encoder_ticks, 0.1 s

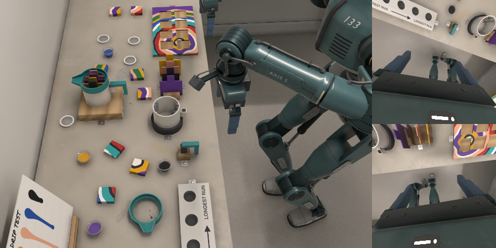R joints 104 48 -91 101 -79 97 -127, 457 -221 1052, 0 0 -100, 0 -100 0, 110. L joints 122 40 -108 82 114 -97 40, 504 238 1135, 0 0 -100, 0 -100 0, 110. Torso joints 391. Base. Camera 708 834 1887, -10 -60 -79, -99 17 0
3226,2599,1016,3198,1145,3156,607,110,3440,2501,823,2977,3340,939,2499,110,391,0,0,2048

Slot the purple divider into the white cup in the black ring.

3225,2598,1015,3198,1145,3156,607,110,3440,2500,823,2976,3340,939,2499,110,391,32,28,2014
